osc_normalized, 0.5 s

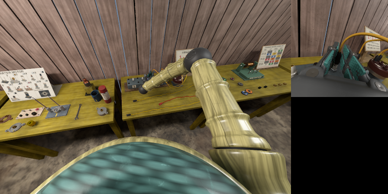R 939 77 941, 98 -20 1, -20 -98 0, 16. Base. Camera 126 12 1548, 63 10 -77, 16 -99 0

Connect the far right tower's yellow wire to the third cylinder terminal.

[-0.001, -0.001, -0.082, 0.000, 0.000, 0.000, 0.84, 0.000, 0.000, 0.000]
